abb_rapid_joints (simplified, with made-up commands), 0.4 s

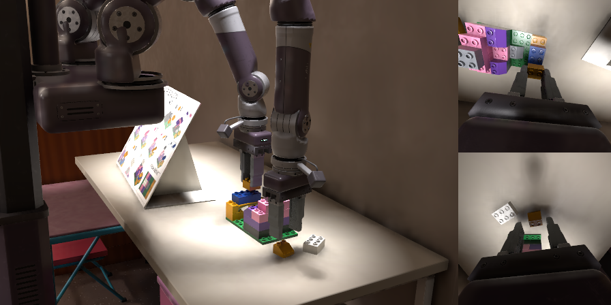R joints 25 40 48 91 -54 0 -73, 332 -320 59, 0 0 -100, -98 -20 0, 47. L joints -45 52 29 74 -1 25 47, 371 -119 98, 1 0 -100, -3 100 0, 30. Torso joints 838. Base. Camera -232 -1086 481, 47 84 -27, 88 -48 2
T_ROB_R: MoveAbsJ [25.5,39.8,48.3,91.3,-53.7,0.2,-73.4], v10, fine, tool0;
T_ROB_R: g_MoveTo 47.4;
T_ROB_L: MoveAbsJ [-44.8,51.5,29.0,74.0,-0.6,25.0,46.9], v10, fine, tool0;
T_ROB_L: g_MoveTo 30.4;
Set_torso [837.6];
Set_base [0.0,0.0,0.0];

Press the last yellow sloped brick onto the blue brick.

T_ROB_R: MoveAbsJ [25.3,41.4,52.8,85.4,-54.0,0.1,-73.5], v60, fine, tool0;
T_ROB_R: g_MoveTo 51.4;
T_ROB_L: MoveAbsJ [-44.8,52.8,28.8,73.0,-0.6,24.9,46.8], v20, fine, tool0;
T_ROB_L: g_MoveTo 20.5;
Set_base [0.2,0.0,0.0];
